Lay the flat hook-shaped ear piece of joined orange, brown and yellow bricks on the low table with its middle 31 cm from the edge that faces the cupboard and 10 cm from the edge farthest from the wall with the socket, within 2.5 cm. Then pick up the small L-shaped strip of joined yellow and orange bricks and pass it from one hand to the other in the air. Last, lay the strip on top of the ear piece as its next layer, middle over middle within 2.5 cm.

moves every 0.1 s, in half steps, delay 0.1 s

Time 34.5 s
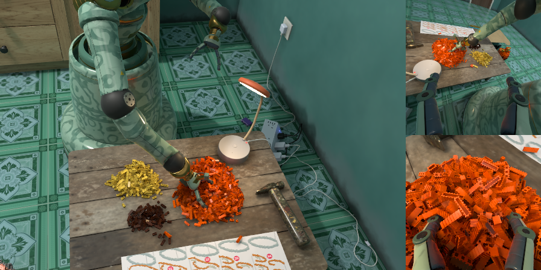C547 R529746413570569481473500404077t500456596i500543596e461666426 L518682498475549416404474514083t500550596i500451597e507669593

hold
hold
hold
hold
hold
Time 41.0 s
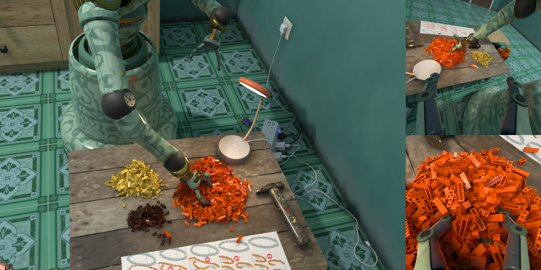C547 R529746414569569481473500404043t500472596i500526597e461665426 L518682498475549417404474514083t500550596i500451597e506669593

hold
hold
hold
hold
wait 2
R500496502t500522494i500470489
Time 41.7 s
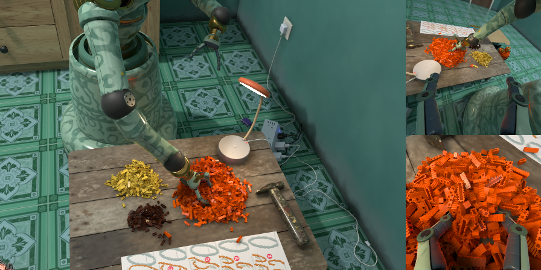C547 R529746414569569481473500404043t500473596i500526596e461665426 L518682498475549417404474514083t500550596i500451597e506669593

R500492502
R500486500
R498482500
R500476500
R500474500
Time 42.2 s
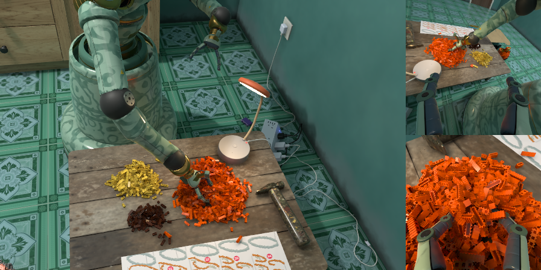C547 R529742414569570481473500404043t500473596i500526597e461662423 L518682498475549417404474514083t500550596i500451597e506669593

R500470500
R498466500
R498466502
R498468502
R500474500
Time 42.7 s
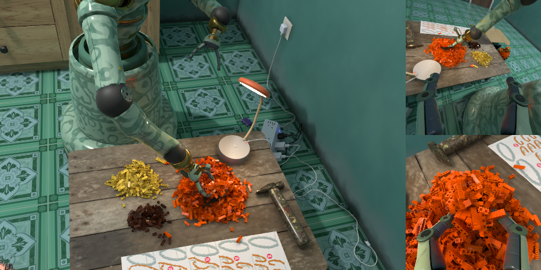C547 R528735414569569481473500404043t500473596i500526597e460655419 L518682498475549417404474514083t500550596i500451597e506669593

R500482500
hold
hold
hold
hold
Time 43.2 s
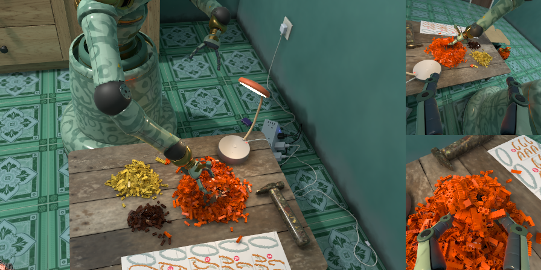C547 R529732414569570481473500404043t500473596i500526597e460652417 L518682498475549417404474514083t500550596i500451597e506669593

hold
R498496502
hold
R500496500
hold
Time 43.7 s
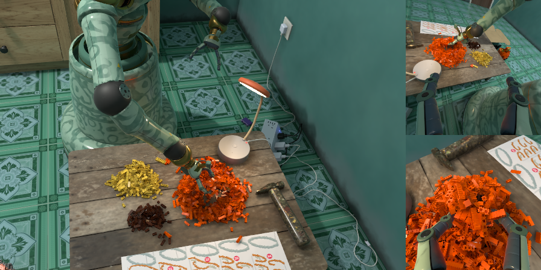C547 R528732414569569481473500404043t500473596i500526597e460652417 L518682498475549417404474514083t500550596i500451597e506669593

hold
hold
hold
hold
hold
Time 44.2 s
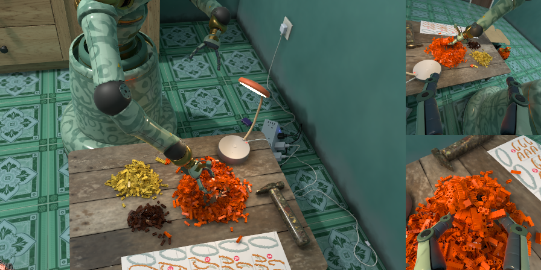C547 R529732414569569481473500404043t500473596i500526597e460652417 L518682498475549417404474514083t500550596i500451597e506669593

hold
hold
hold
hold
hold
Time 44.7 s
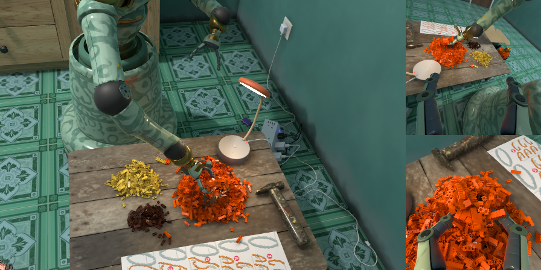C547 R529732414569570481473500404043t500473596i500526597e460652417 L518682498475549417404474514083t500550596i500451597e506669593

hold
hold
hold
hold
hold
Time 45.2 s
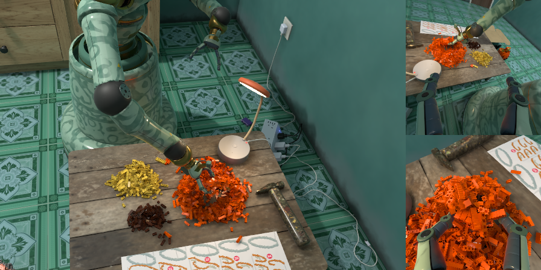C547 R529732414569570481473500404043t500473596i500526597e460652417 L518682498475549417404474514083t500550596i500451597e506669593

hold
hold
hold
hold
hold
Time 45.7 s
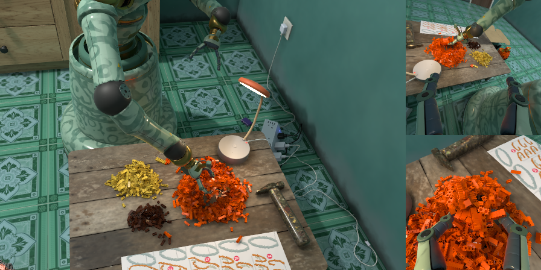C547 R529732414569570481473500404043t500473596i500526597e460652417 L518682498475549417404474514083t500550596i500451597e506669593

hold
hold
hold
hold
hold
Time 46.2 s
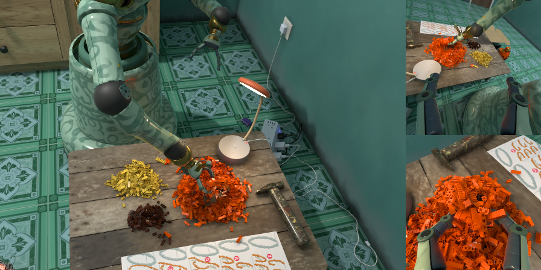C547 R529732414569570481473500404043t500473596i500526597e460652417 L518682498475549417404474514083t500550596i500451597e506669593

hold
hold
hold
hold
hold
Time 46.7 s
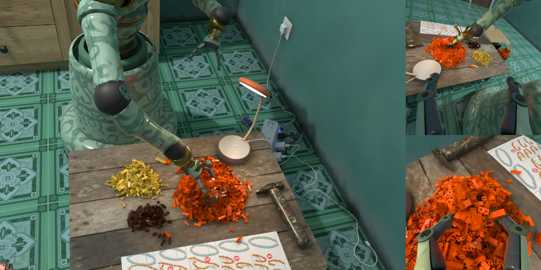C547 R529732414569570481473500404043t500473596i500526597e460652417 L518682498475549417404474514083t500550596i500451597e506669593

hold
hold
hold
hold
hold
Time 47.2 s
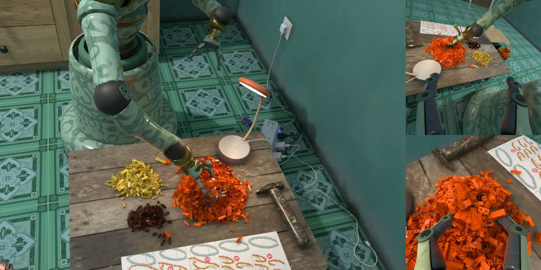C547 R529732414569570481473500404043t500473596i500526597e460652417 L518682498475549417404474514083t500550596i500451597e506669593

hold
hold
hold
hold
hold
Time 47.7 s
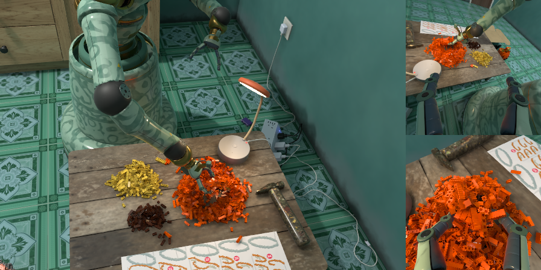C547 R529732414569570481473500404043t500473596i500526597e460652417 L518682498475549417404474514083t500550596i500451597e506669593

hold
hold
hold
R498498502
R498496504506502499500t500523494i500468488
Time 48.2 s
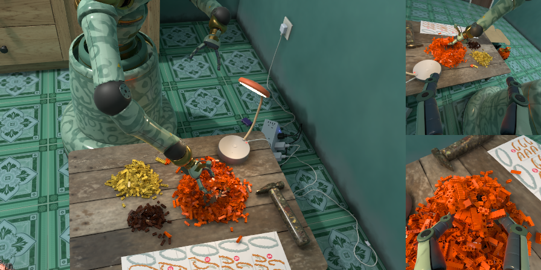C547 R528732414569569481473500404043t500473596i500526597e460652417 L518682498475549417404474514083t500550596i500451597e506669593

R497496508512508499500t500524493i500467487
R497494514520514498500
R496492518528520499500
R496492518534522497500
R496492520534522497500
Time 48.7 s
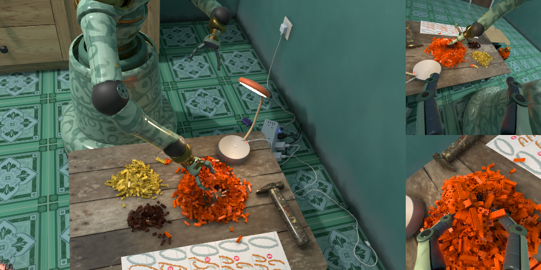C547 R528731417568572486462518409043t500473596i500526597e459651416 L518682498475549417404474514083t500550596i500451597e506669593

R494492516536520498500
R495492512539514496500
R497494508541508494500
R498496504543502492500
R498498502543500490500
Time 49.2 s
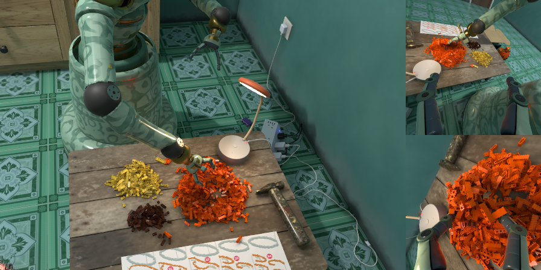C547 R527729421570572504452550428043t500473596i500526597e454652415 L518682498475549417404474514083t500550596i500451597e506669593

R496498500543500490500
R498498500543500492500
R498498502543500492500
R498498504543500490500
R498498504545500490500
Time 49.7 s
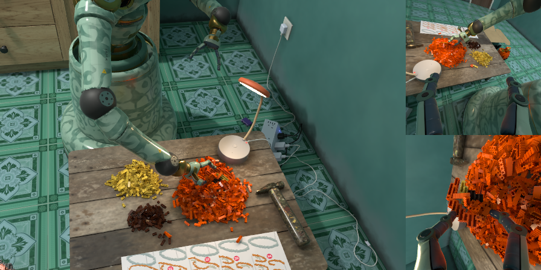C547 R527729421576556533458581458043t500473596i500526597e451660419 L518682498475549417404474514083t500550596i500451597e506669593

R500498502545500490500
R500500502543500490500
R498500502541500492500
R498498502539500492500
R500498504529500495500
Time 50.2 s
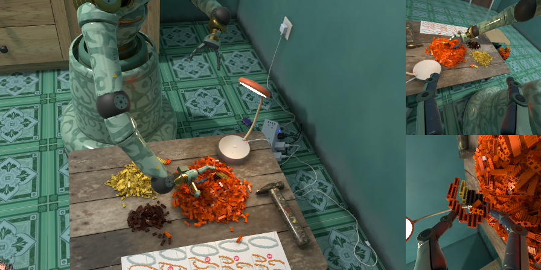C547 R527729422579535550464593491043t500473596i500526597e457667426 L518682498475549417404474514083t500550596i500451597e506669593

R497494506514500497500e555520550
R496492504506500499500
hold
hold
hold
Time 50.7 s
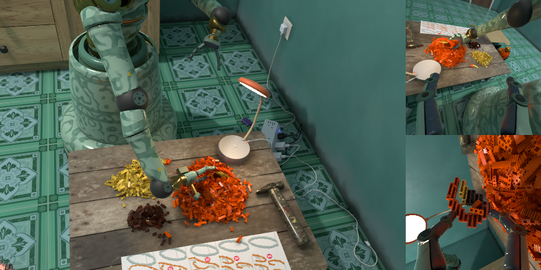C547 R526729422580528554466594502043t500473596i500526597e468671436 L518682498475549417404474514083t500550596i500451597e506668593

R498498500494500499500e469490469
R500498502486500503500e449482451
R498498502471500507500
R498494502455500508500
R498494504447500511500
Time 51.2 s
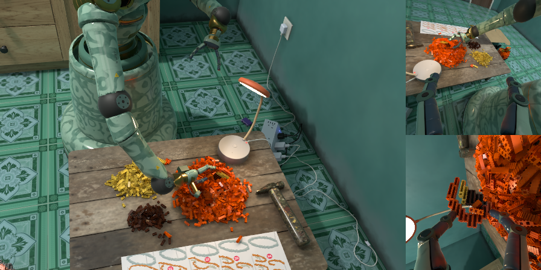C547 R527729422579539548463592486043t500473596i500526597e459667427 L518682498475549417404474514083t500550596i500451597e506668593

R500494504442500512500
R500496504440500512500
R502496504441500510500
R502496504441500510500
R500498504440500512500
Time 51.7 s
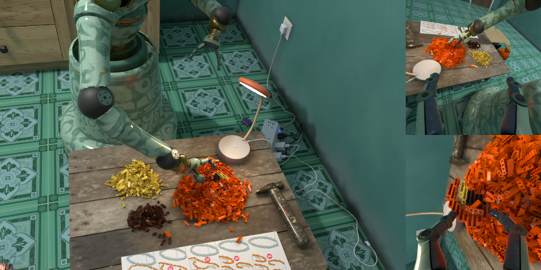C547 R527729422573566519455567441043t500473596i500526597e449657417 L518682498474549417404474514083t500550596i500451597e506669593

R500498504440500512500e543464488
R500498502440500512500
R498498502440500512500
R500498502443500510500e537502512
R500498502453500509500
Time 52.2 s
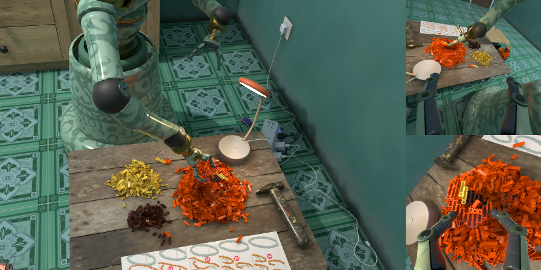C547 R526729422565573479451520415043t500473596i500526597e460649415 L518682498475549417404474514083t500550596i500451597e506669593

R498498502467502507500
R500498500482502502500
R500500502494500501500
hold
hold
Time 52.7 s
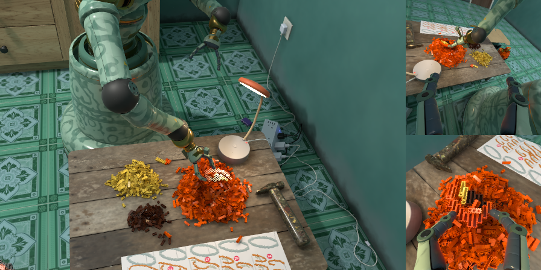C547 R526729423562570464450500414043t500473596i500526597e464651417 L518682498475549417404474514083t500550596i500451597e506669593

hold
hold
hold
hold
hold
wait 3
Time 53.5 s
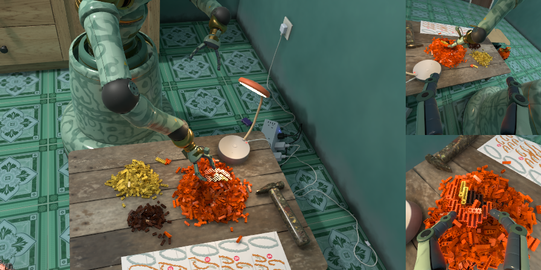C547 R526729423562570464450500414043t500473596i500526597e464651417 L518682498475549417404474514083t500550596i500451597e506669593

hold
hold
hold
hold
hold
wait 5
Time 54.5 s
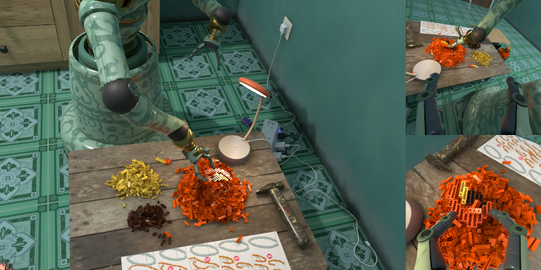C547 R526729423562570464450500414043t500473596i500526597e464651417 L518682498475549417404474514083t500550596i500451597e506669593

hold
hold
hold
hold
hold
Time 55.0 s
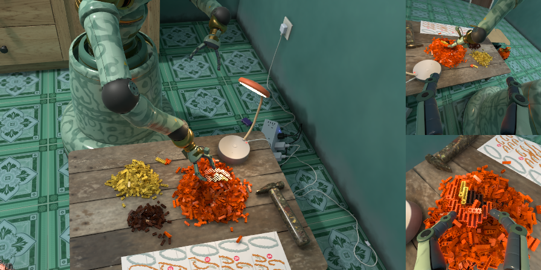C547 R526729423562570464450500414043t500473596i500526597e464651417 L518682498475549417404474514083t500550596i500451597e506669593

hold
hold
hold
hold
hold
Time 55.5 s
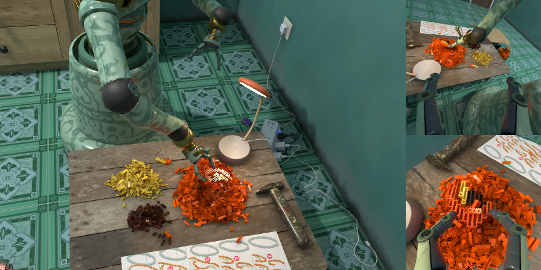C547 R526729423562570464450500414043t500473596i500526597e464651417 L518682498475549417404474514083t500550596i500451597e506669593

hold
hold
hold
hold
hold
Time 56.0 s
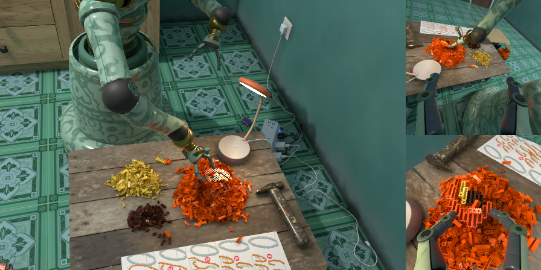C547 R526729423562570464450500414043t500473596i500526597e464651417 L518682498475549417404474514083t500550596i500451597e506669593

hold
hold
hold
hold
hold
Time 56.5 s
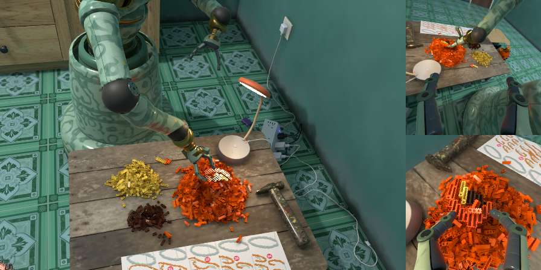C547 R526729423562570464450500414043t500473596i500526597e464651417 L518682498475549417404474514083t500550596i500451597e506669593

hold
hold
hold
hold
hold
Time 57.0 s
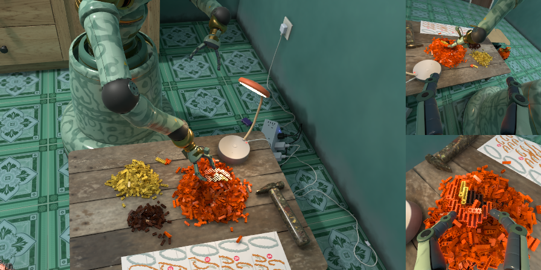C547 R526729423562570464450500414043t500473596i500526597e464651417 L518682498475549417404474514083t500550596i500451597e506669593

hold
hold
hold
hold
hold
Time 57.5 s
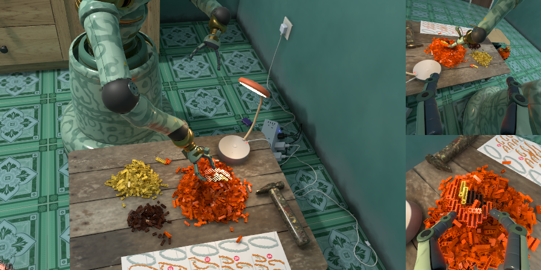C547 R526729423562570464450500414043t500473596i500526597e464651417 L518682498475549417404474514083t500550596i500451597e506669593

hold
hold
hold
hold
hold
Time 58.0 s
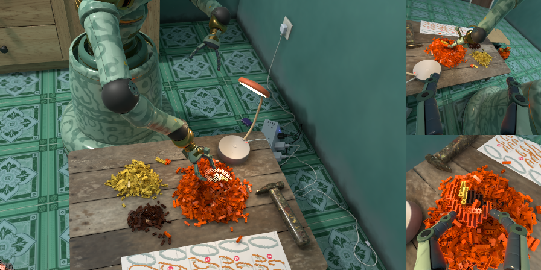C547 R526729423562570464450500414043t500473596i500526597e464651417 L518682498475549417404474514083t500550596i500451597e506669593

hold
R500496500507508493500
R500496498514518485500
R500494498523530476500
R500492498531538467500
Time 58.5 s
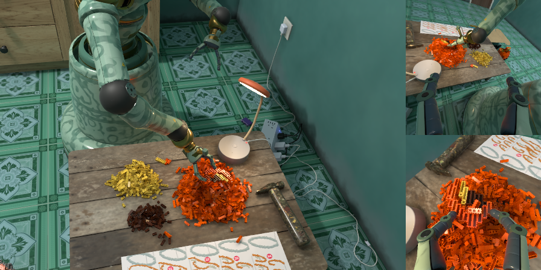C547 R527728422564567463440514422043t500473596i500526597e462653418 L518682498475549417404474514083t500550596i500451597e506669593

R500492498538544460500
R500492498542546458500
R500490498543544456500
R500490496543542456500
R500492498545540454500
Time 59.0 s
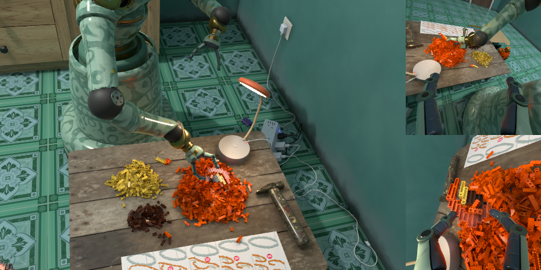C547 R527726422572556459430560460043t500473596i500526597e455659419 L518682498475549417404474514083t500550596i500451597e506669593

R502492498547538454500
R502492498549536455500
R502492498549536455500
R500494498549534453500e488520515
R500494500549530453500
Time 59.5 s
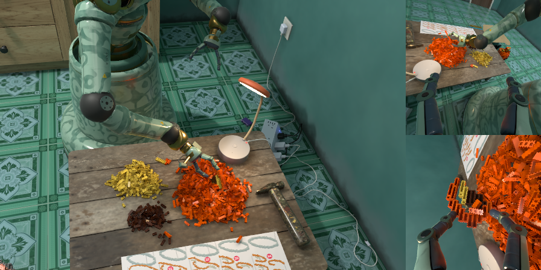C547 R528724420579542454464591521043t500473596i500526597e448666424 L518682498475549417404474514083t500550596i500451597e506669593

R500494500551528453500
R498496500553528451500
R498496500553526451500
R500496500553522451500
R500496498553520451500
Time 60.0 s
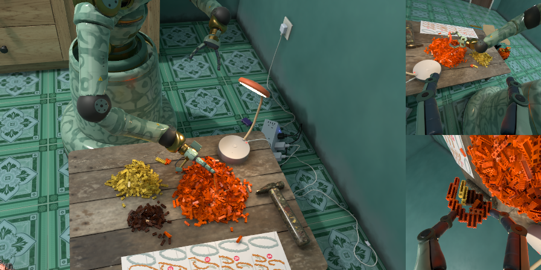C547 R528723420583529452509577563043t500473596i500526597e445671428 L518682498475549417404474514083t500550596i500451597e507669593

R500496500553520451500e502514516
R500496500553516451500
R500496500549512455500
R500496500538510466500
R500496498524506476500
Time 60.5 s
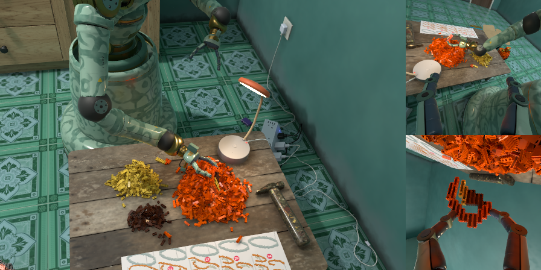C547 R528723420585516450544528585043t500473596i500526597e444675432 L518682498475549417404474514083t500550596i500451597e506669593

R500498500513502489500
hold
hold
R498498500498500502500
R498498500489500509500
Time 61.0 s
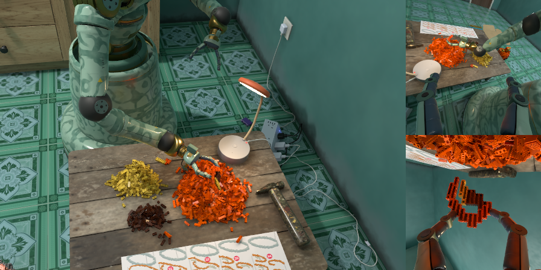C547 R528723420585514450547518586043t500473596i500526597e444676433 L518682498475549417404474514083t500550596i500451597e506669593

R498498500478496520500
R498500500460492536500
R496500500447488551500
R496500500440482558500e506482479
R496500502438478560500
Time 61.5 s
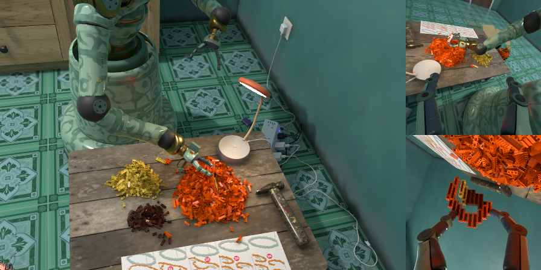C547 R528723420583524450529558576043t500473596i500526597e443674431 L518682498475549417404474514083t500550596i500451597e506669593

R496500502436476560500
R496500502438474560500
R496500500440470560500
R496500500440468560500e523472476
R494502499442464560500
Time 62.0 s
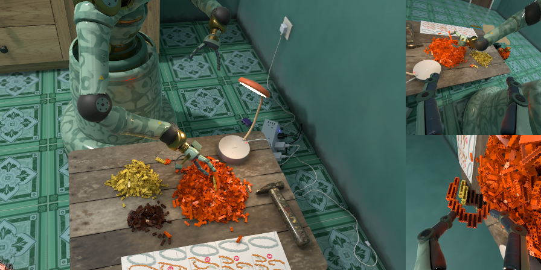C547 R527724420576542451464591523043t500473596i500526597e447667424 L518682498475549417404474514083t500550596i500451597e506669593

R492504499444462561500
R492504501446458561500
R492504499446456559500
R490504499448454559500
R490504499452452557500
